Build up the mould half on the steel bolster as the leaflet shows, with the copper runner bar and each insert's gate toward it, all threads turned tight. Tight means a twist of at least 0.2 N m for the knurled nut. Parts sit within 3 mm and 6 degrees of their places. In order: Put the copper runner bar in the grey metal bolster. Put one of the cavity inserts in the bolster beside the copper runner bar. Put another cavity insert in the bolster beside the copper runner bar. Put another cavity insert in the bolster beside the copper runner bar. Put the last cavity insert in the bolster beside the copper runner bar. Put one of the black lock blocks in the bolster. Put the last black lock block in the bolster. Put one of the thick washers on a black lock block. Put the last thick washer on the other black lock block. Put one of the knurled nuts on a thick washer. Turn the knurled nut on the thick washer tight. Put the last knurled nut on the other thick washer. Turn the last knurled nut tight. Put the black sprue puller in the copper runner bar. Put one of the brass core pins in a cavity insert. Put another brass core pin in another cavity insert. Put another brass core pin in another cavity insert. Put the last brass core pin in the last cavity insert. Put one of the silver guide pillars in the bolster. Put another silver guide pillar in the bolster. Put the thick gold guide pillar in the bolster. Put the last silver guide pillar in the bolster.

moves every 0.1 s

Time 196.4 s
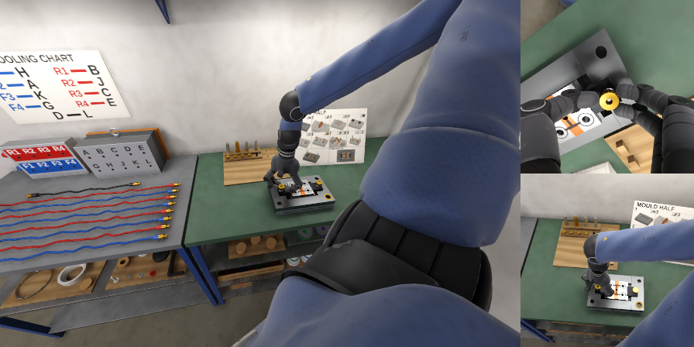C541 R525637384498600499406498533022t500477658i515521660m485520659e612485367 E456540

R500499499501450500500
R500499499501450500500
R500498499501450499500e495496501
R500498500501451499500m500499500
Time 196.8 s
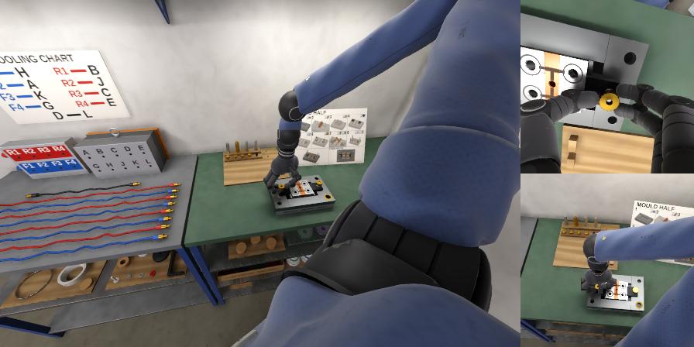C541 R525637384499600500408499461022t500477658i515521660m485520659e609483367 E456540

R499498499501450500500e494495500
R499499499500450500500
R500498499500451500500
R499498499500451500500
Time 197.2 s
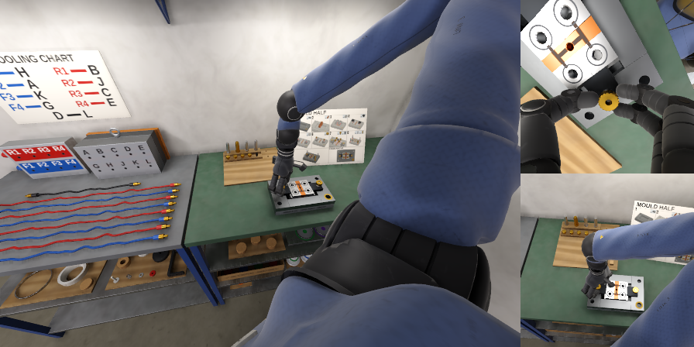C541 R525637384500600499449499414022t500477658i515521660m485520659e606480367 E456540

R499498499501450500500m500499499e494496501
R499499499501450500500
R499498498500450500500
R499498498500451500500e496497499
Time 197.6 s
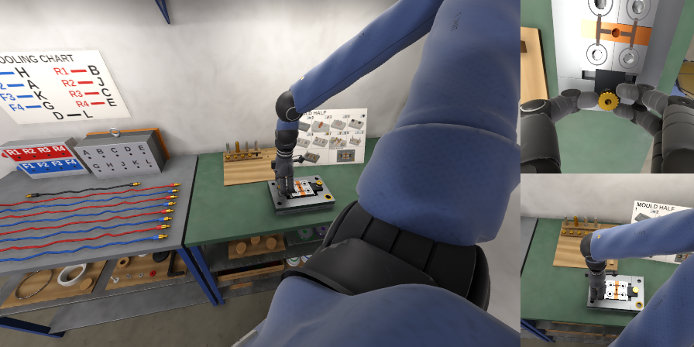C541 R524637384501600499529499404021t500477658i515521660m485519659e604478367 E456540

R500499499500451500500
R500499498500450500500
R500498498500450501500e499499499
R500498498500451501500
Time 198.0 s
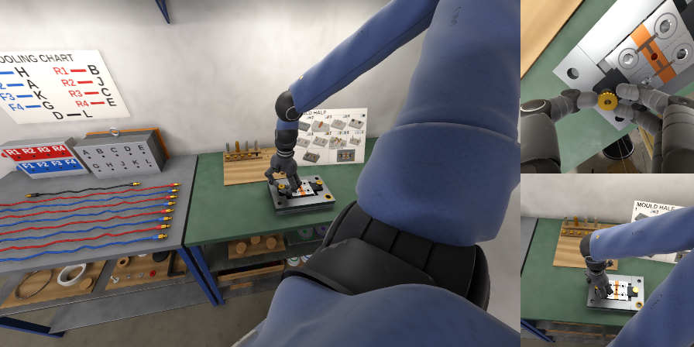C541 R524636384501600500586499448022t500476658i515521660m485519659e601475367 E456540

R499499498500450500500t500500499
R499499498500450500500e497499501
R500498498500451500500m500501500
R500498498500452501500e501498498
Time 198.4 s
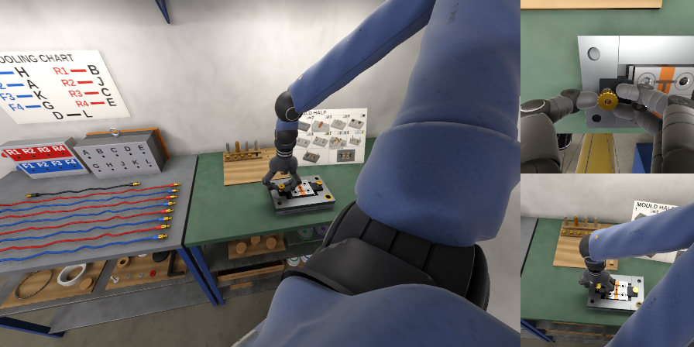C541 R524637384501600500598499519022t500476657i515521660m485519659e599474367 E456540

R500499498500453501500m500501501
R501499498500452500500
R501499498500452500500t500500501i500498500m500499501e500499499
R500498498500453501500i500496500m500496501
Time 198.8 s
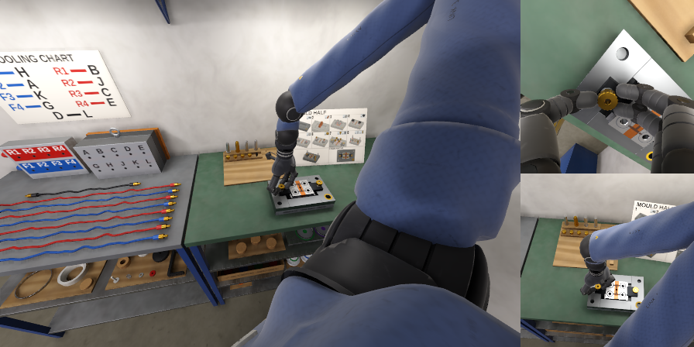C541 R524637384501600500563499578022t500476658i515521660m485520660e598472366 E456540

R500498498500452501500i500496500
R501498498500460500500i500496500m500495500e499499500
R500499498500478500500t500502499i500499499m500499499
R499499498500493500500t500509496i500494497m500495497
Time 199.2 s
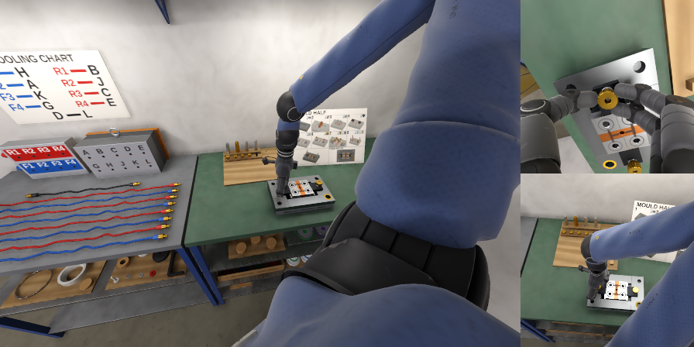C541 R524637384500600500522500598019t500477658i515519660m485516660e598471365 E456540

Rt500515492i500489494m500490494
Rt500517491i500486493m500487493
R500498499500508500500t500513494i500489495m500490495
R499498499500525500500t500513494i500488495m500489495
